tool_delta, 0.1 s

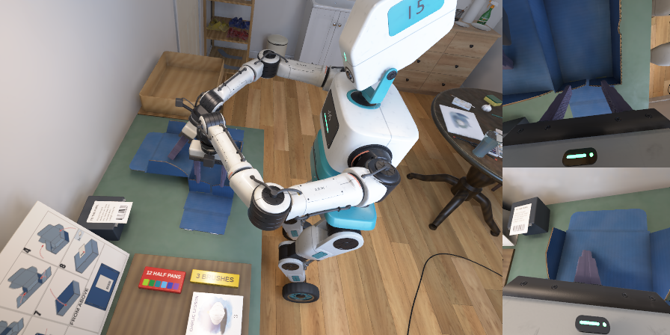R -210 737 691, -53 82 -21, 11 31 95, 0. L -60 745 591, -2 100 1, 99 2 -11, 74. Base. Camera 826, 8 74 66, 99 -11 0

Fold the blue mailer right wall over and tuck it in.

R510497466502498502501 L498504515498499500501
